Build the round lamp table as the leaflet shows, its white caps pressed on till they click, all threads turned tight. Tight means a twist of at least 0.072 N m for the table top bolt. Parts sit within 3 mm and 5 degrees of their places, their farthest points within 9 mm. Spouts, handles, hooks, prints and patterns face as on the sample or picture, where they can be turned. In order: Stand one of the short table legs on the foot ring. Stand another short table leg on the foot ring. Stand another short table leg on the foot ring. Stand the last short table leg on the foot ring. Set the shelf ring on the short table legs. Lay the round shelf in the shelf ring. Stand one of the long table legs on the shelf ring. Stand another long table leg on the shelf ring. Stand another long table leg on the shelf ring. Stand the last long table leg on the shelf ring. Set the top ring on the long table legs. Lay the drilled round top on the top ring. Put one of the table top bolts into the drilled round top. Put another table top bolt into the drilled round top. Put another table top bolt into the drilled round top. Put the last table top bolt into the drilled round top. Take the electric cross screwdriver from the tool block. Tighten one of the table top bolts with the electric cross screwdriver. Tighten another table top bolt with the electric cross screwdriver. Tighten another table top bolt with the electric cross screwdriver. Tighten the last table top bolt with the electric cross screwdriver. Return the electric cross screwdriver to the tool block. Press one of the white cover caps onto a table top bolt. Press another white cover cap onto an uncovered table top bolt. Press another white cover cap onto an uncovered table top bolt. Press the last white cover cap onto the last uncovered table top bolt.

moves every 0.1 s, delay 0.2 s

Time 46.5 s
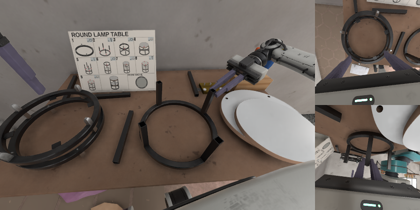C547 R555578335421546460546502411020e619543288 L407552302500600500596500528128e379509237 E483547

E502500
E518503
E543508
E563512
E563512
E543508
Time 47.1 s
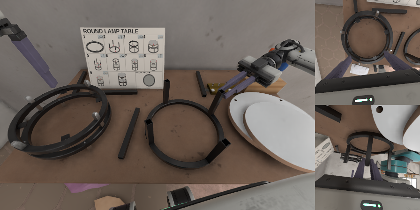C549 R570578326416546471533501406020e626542271 L419551315500600500599500515128e382508254 E491548

hold
hold
hold
hold
hold
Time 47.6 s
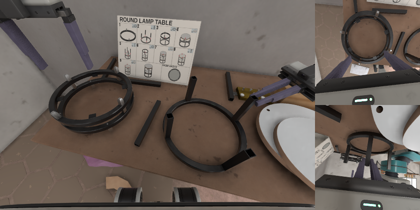C550 R584577315413546484519501402020e632542252 L433551326500600500600500500128e387507272 E500550

hold
R500510500
R500503500500501495521
R500501500
hold
R500500501
R501499501 L500499500
